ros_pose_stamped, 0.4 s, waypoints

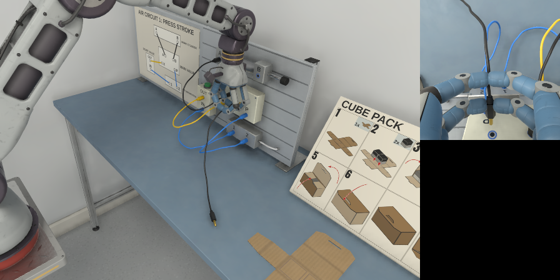R 935 -84 181, -1 -1 -100, 2 100 -1, 0, tips 18 -7 131, 18 5 131, -18 11 129, -18 -11 129. Base. Camera 333 -640 635, 57 59 -57, 74 -67 5
pose: {position: {x: 0.9353, y: -0.0841, z: 0.1807}, orientation: {x: -0.012, y: -1.000, z: 0.004, w: 0.006}}
gripper: {position: 0.0000}
thumb: {thumb_x: 0.0180, thumb_y: -0.0069, thumb_z: 0.1313}
index: {index_x: 0.0184, index_y: 0.0048, index_z: 0.1308}
middle: {middle_x: -0.0184, middle_y: 0.0109, middle_z: 0.1289}
ring: {ring_x: -0.0184, ring_y: -0.0114, ring_z: 0.1293}
base: {forward: 0.0000, left: 0.0000, turn_left: 0.000}

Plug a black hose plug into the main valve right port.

pose: {position: {x: 0.9372, y: -0.0835, z: 0.1808}, orientation: {x: -0.012, y: -1.000, z: 0.004, w: 0.004}}
gripper: {position: 0.0009}
thumb: {thumb_x: 0.0179, thumb_y: 0.0159, thumb_z: 0.1107}
index: {index_x: 0.0184, index_y: -0.0267, index_z: 0.1001}
middle: {middle_x: -0.0184, middle_y: -0.0185, middle_z: 0.1044}
ring: {ring_x: -0.0184, ring_y: 0.0185, ring_z: 0.1047}
base: {forward: 0.0003, left: 0.0000, turn_left: 0.000}
